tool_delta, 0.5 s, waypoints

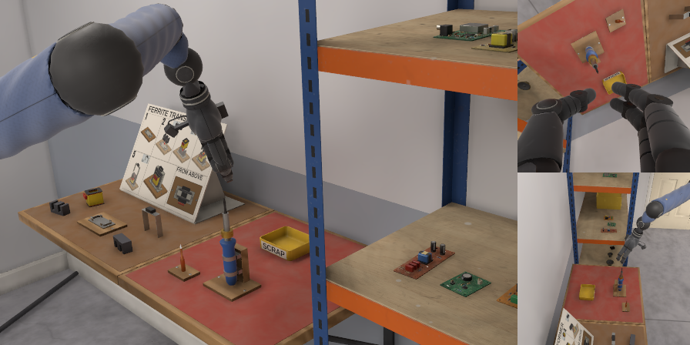R -111 499 1416, 21 93 30, -25 -24 94, 24, tips 0 -25 177, 15 22 178, -15 22 178. Base. Camera 800, -2 34 94, 100 7 0

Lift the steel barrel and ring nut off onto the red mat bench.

R510492529500499499506t500497500i500503500m500503500
